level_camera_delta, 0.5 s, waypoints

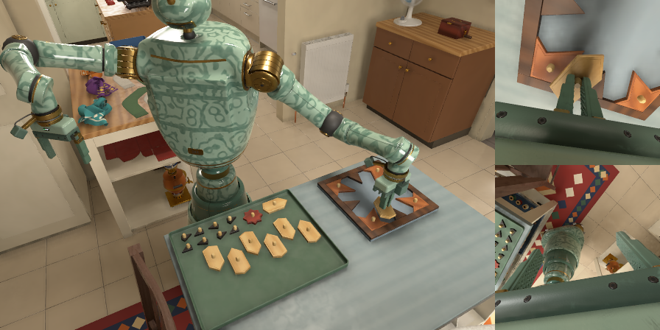R -537 549 739, 0 100 0, -97 0 26, 110. L 413 798 750, -1 100 -1, 84 1 54, 11. Base. Camera 1670, -3 63 77, 100 5 0

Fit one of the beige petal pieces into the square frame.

R500501500500500500500 L510509509501500500489 B500500500
